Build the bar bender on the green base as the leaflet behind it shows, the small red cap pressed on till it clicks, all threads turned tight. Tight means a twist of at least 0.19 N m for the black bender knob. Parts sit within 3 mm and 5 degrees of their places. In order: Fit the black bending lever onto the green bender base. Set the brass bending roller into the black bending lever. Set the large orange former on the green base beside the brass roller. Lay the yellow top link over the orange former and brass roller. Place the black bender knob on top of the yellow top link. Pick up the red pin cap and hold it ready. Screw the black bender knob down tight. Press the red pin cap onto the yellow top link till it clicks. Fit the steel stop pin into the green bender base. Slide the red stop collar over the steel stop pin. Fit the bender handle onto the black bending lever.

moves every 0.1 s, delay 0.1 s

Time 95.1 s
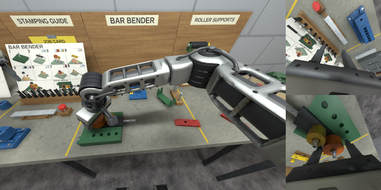C542 R450589309468594514459500409074e539528308 L365555329488599512427500431054e375517252 E497542

R500489500 L510502504500497499508
R502478500500501500500 L521505508499494499500
R508472501500503500500 L532507513499490499500
R516472501499505499500 L540509516499487498500
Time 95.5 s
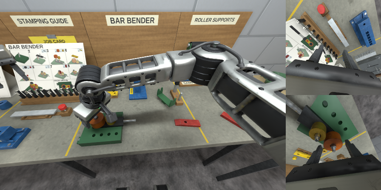C542 R452581309468594515457500410074e541524308 L373557332488599510434500425062e376516256 E497542

R532475502499509498500 L545511518498486497500e513490524
R545480503499513498500 L546512518498486497500e515491527
R552483504498514498500 L546511518499485498500
R554486503498514497500e545486497 L546513518499485498500
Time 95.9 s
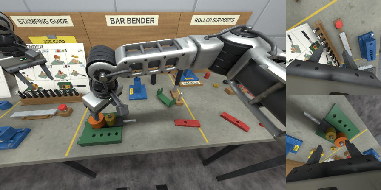C542 R469572310474595518443500418074e555517309 L393562340490599506451500413062e382514267 E497542

R554488503498514497500e546487494 L546513519499486497500
R554488503498514498500e545488490 L546512518499486497500
R554489503498514498500e546493488 L546513518499485497500
R555490503497515497500e547495485 L545513519500485497500
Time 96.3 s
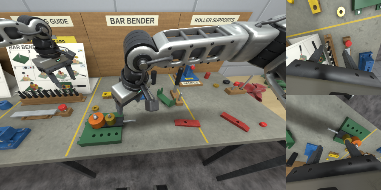C542 R492567311480596521427500432074e575513305 L413567348493600502471500404062e392513280 E497542

R555490503497515498500 L545514519500485497500
R554490502497514498500 L545515518500486497500
R554490502497514498500 L546516518500486497500
R554491503497514498500 L544516518500486497500
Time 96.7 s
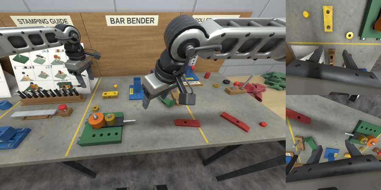C542 R516562312487597520414499449074e595512296 L433574356497600500493500400062e405516291 E497542

R554491503498514498500 L538516516501487497500
R554491503498514498500e537503467 L530515513501490498500
R553491502497514498500 L521514509501494499500
R550492502497513499500 L515513506500497499500
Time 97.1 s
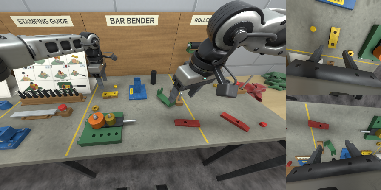C542 R540559313493598519405500469074e611515282 L447580362500600500508500400062e415520297 E497542

R540494501498509499500 L507509503
R529495501499505499500
R515497501
hold
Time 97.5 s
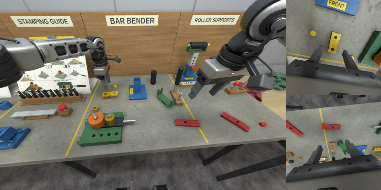C542 R553556314495598517403499477074e618518273 L448583363500600500509500400062e417521298 E497542

hold
hold
L500511499
L501522498
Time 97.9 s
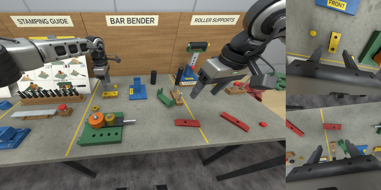C542 R553556314496598517403500477074e618518273 L448584363500600500509500400062e417522298 E497542

L500529498
L500527499
L500524499
L500518500
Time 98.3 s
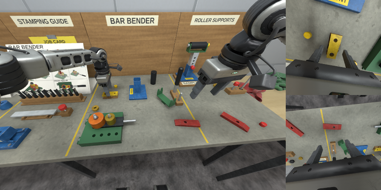C542 R553556314496598517403500477074e618518273 L449596362500600500509500400062e417527299 E497542

L500509500
hold
L500500500
L500500500500500500460
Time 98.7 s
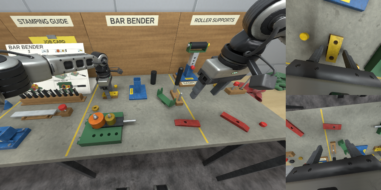C542 R553556314496598517403500477074e618518273 L449598362500600500509500400062e417529299 E497542

L500500500500500500460
L500500500500500500460
L500500500500500500490
L500500500500500500490
L500500500500500500490
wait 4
L501488497e498490499
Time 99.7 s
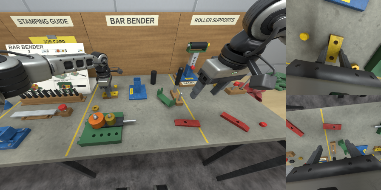C542 R553556314496598517403500477074e618518273 L449598362500600500509500400035e417529299 E497542

L502477492e493482496
L504469478
L506469464
L508471455
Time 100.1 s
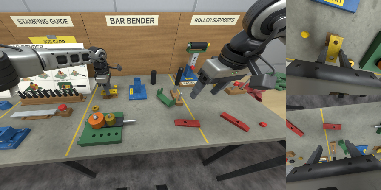C542 R553557314496598517403500477074e618518273 L450589355500600500509500400035e410520294 E497542

L509474452
L509477450
L509479449
L509482449e483485481
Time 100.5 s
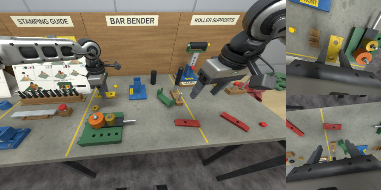C542 R553557314496598517403500477074e618518273 L454578334500600501509501400035e399513286 E497542

L509485450
L508490457
L507495467
L505502476
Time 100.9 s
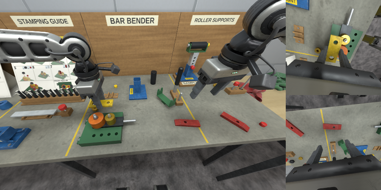C542 R553556314496598517403500477074e618518273 L457573317500600501509501400035e395509281 E497542

L503506483
L502505491
hold
hold
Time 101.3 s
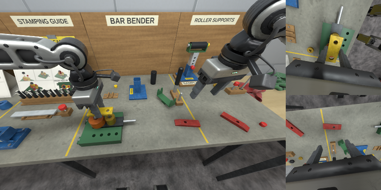C542 R553556314496598517403500477074e618518273 L459575309500600500509500400035e394509279 E497542

hold
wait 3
L499504500
L498509500
L498510500
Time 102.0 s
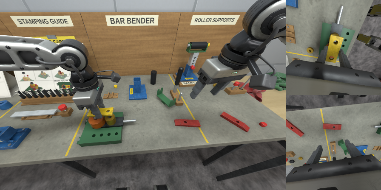C542 R553556314496598517403500477074e618518273 L458577309500600500509500400035e393510279 E497542

L499509500501500500500
L500508500
L500508500
L499505500
